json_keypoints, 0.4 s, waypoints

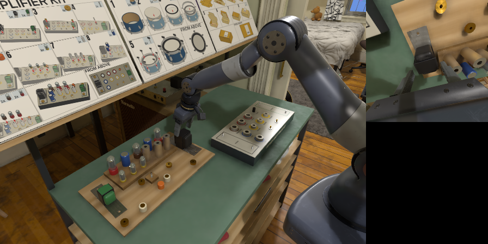R 656 170 94, 24 7 -97, -29 96 0, 69. Base. Camera -27 611 647, 71 -46 -54, -56 -83 -2
{"arm": {"points": [627.2, 161.0, 210.1, 668.4, 127.2, 93.9, 642.7, 212.0, 93.8]}, "base": [0.0, 0.0, 0.000]}

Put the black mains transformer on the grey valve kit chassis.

{"arm": {"points": [627.5, 162.1, 176.2, 667.7, 127.7, 59.7, 642.9, 212.7, 59.8]}}
